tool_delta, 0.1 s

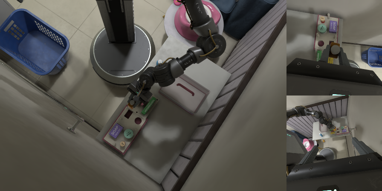R -420 739 387, 61 71 -36, -51 0 -86, 110. L -42 1255 182, -38 81 -44, -75 0 66, 27. Base. Camera 1445, 1 99 17, 100 -1 0

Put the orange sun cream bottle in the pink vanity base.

R500500500 L530495523508501491473 B500500500
